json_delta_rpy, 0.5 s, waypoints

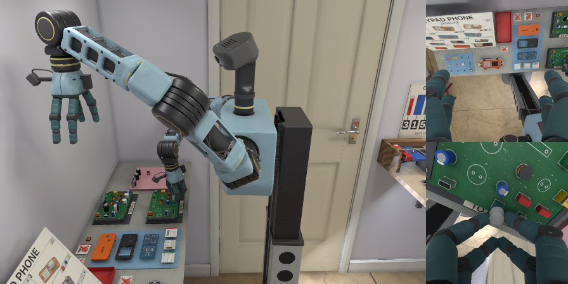R 308 -169 49, -13 -9 -99, 56 -83 0, 13, tips 18 -15 131, 19 14 131, -19 7 131, -19 -5 131. L 454 296 534, 0 0 -100, 0 -100 0, 112, tips 19 66 131, 19 -66 131, -19 -66 131, -19 66 131. Base. Camera 103 998 813, 4 -91 -41, -100 -5 0

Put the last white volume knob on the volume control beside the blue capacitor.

{"right": {"position": {"x": 0.2, "y": -0.6, "z": -8.1}, "rotation": {"roll": 0.0, "pitch": -0.1, "yaw": 0.0}, "grip": 0.00, "thumb": {"thumb_x": 0.0, "thumb_y": 7.2, "thumb_z": -2.5}, "index": {"index_x": 0.0, "index_y": -11.2, "index_z": -3.8}, "middle": {"middle_x": 0.0, "middle_y": -10.0, "middle_z": -4.9}, "ring": {"ring_x": 0.0, "ring_y": 9.8, "ring_z": -4.9}}, "left": {"position": {"x": -0.1, "y": 0.0, "z": 0.0}, "rotation": {"roll": 0.0, "pitch": -0.1, "yaw": 0.0}}, "base": {"forward": -0.1, "left": 0.0, "turn_left": 0.0}}
